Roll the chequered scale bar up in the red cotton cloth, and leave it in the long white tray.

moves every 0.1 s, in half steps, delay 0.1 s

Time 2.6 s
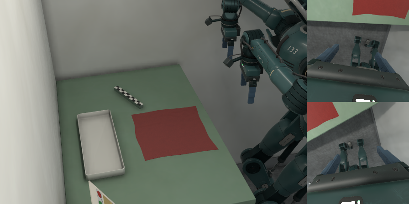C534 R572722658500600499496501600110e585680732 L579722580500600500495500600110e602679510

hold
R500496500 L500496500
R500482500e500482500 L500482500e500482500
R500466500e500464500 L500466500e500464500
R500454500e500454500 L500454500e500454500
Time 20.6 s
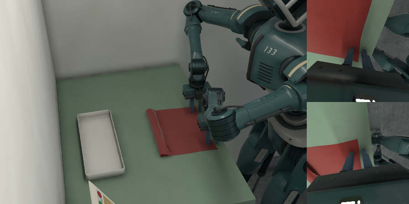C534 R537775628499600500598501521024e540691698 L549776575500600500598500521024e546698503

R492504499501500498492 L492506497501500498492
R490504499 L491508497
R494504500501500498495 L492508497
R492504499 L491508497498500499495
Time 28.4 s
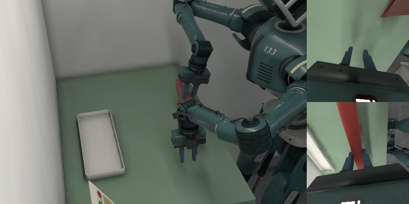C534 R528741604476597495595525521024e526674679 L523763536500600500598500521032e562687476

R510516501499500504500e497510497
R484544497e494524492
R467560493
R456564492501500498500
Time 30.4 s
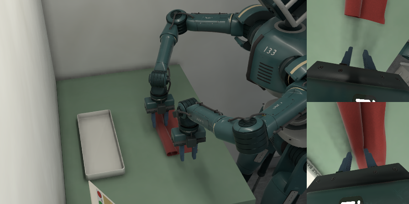C534 R499768598500600500598500521037e520688665 L524764541500600500598500521032e560688477

R540490568501500498496 L510512588
R548510582 L509512587
R550512584 L509510585
R552510583 L509512585e466514569
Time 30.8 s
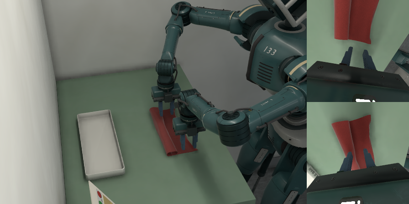C534 R507765613500600500598500521033e525685679 L525766559500600500598500521032e551692490

R550510578 L507510578e471510568
R531506551 L504506550e483508543
L502502518e496504513
Le500500500
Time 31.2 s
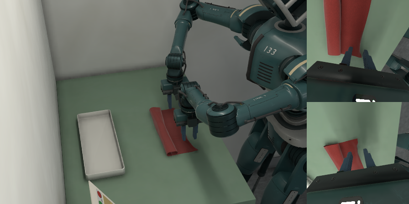C534 R515767626500600500598500521033e535685693 L527768573500600499598500521032e545694503

hold
R498504499 L500504500
R497522495 L505522497
R497540491 L509540492
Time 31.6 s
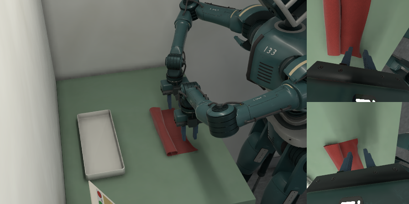C534 R514768626500600500598500521033e535685693 L527769572500600500598500521032e545694503

R499542491 L507540492
R499532497 L503532497
R502516501
R500506500500500500490 L500508500500500500492
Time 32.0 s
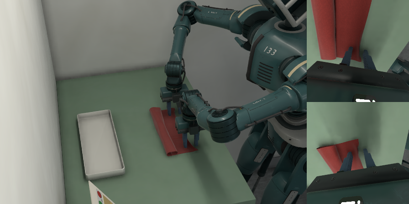C534 R514775624500600500598500521033e533689690 L528776571500600500598500521032e546698502

R497506501 L496508499
R494506500500500500483 L494508498501500498487
R494506500 L494508498
R494506500501500498493 L494508498501500498492
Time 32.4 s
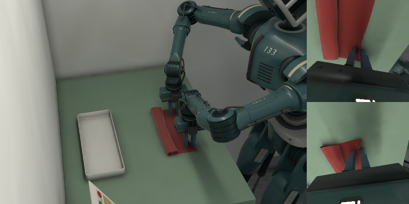C534 R513775624499600500598501521016e533689690 L527776571499600500598501521017e546698503

R492506499 L492508497
R494506500501500498495 L494508498501500498495
R492506499501500498495 L492508497
R493506502e496498494 L492508497
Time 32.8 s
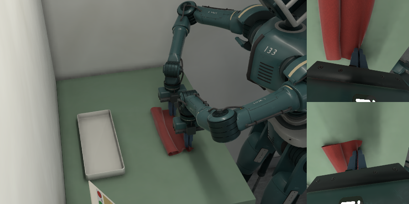C534 R512775624499600500598501521004e532689689 L525776571499600500598501521002e546699503

R493508502e496498494
R497508501e497496497
R499508502500500500490e499500497
hold
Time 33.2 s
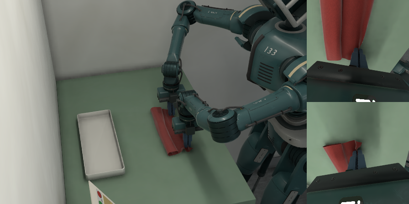C534 R511774624500600500598500521002e532688688 L525776571499600500598500521002e546699503

hold
hold
R492482499502500494500 L485480495499500496500
R480454497503500492500 L469454492501500492500
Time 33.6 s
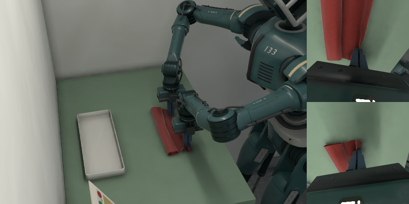C534 R510774624500600500598500521002e532688689 L525776571500600500598500521002e546698503

R465442492503500491500 L456442492503500491500
R456448492503500491500 L453448490501500492500
R445462488501500490500 L442458489501500492500e490474516
R439474488501500490500 L436472489501500490500
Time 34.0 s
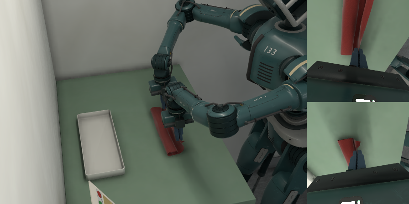C534 R503763622507600502598493521002e530684686 L515764569506600501597494521002e545694503

R437494487503500491500 L437494487502500488500
R439514488503500491500 L439514488504500489500
R449532489503500491500 L447530488503500491500
R458538492501500490500 L456540492503500492500
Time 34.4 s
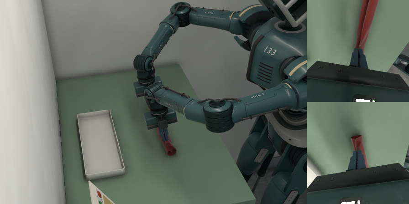C534 R490763619515599503597485521002e524685677 L502764566515599504596484521002e543694509

R470542494501500492500 L468542494500500494500
R478542497502500494514 L478542497500500494514
R488526498 L488526498
R496510499 L496510499
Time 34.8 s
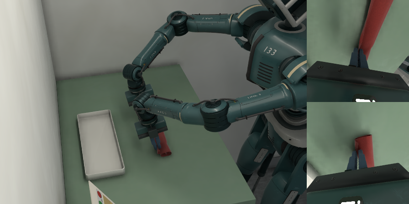C534 R484772618521598504596479521011e521691668 L496773564521598504595479521008e542700518

hold
R500498500499500502500 L498498499499500502500
R484486497497500509500 L482490498499500510500
R475470492496500518509 L473476493496500518504
